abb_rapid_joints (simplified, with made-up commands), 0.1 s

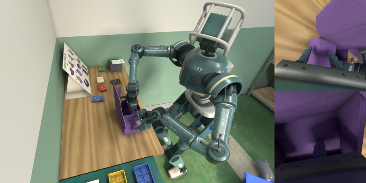R joints 91 19 -112 90 -91 65 -110, 463 -47 15, 4 4 -100, 3 -100 -4, 0. L joints 56 49 -70 116 49 -55 78, 497 101 83, 52 -43 -73, 2 -86 52, 55. Torso joints 364. Base. Camera 697 683 832, -27 -73 -63, -95 30 6
T_ROB_R: MoveAbsJ [90.5,18.9,-112.2,90.3,-90.7,65.2,-110.0], v10, fine, tool0;
T_ROB_R: g_MoveTo 0.0;
T_ROB_L: MoveAbsJ [56.2,48.5,-69.7,115.8,49.2,-55.0,77.8], v10, fine, tool0;
T_ROB_L: g_MoveTo 55.1;
Set_torso [363.6];
Set_base [0.0,0.0,0.0];

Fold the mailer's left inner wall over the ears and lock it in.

T_ROB_R: MoveAbsJ [89.1,18.5,-113.0,89.4,-91.9,63.7,-110.0], v80, fine, tool0;
T_ROB_R: g_MoveTo 0.5;
T_ROB_L: MoveAbsJ [59.2,44.1,-73.2,115.6,42.8,-63.4,80.8], v200, fine, tool0;
T_ROB_L: g_MoveTo 55.0;
Set_torso [362.5];
Set_base [0.0,0.1,0.0];
